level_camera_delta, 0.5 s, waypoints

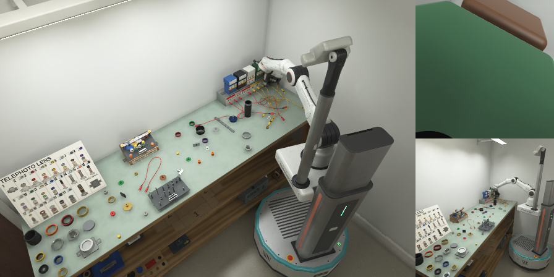R 385 1269 1772, -15 98 11, 80 5 59, 0, tips 25 54 155, 27 79 156, 9 64 89, -14 62 79, -31 60 72. Base. Camera 2110, -5 72 69, 100 7 0

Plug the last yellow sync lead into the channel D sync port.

R494499506500499500500t504521489i503480487m500500501r499500499l500499501 B500500500
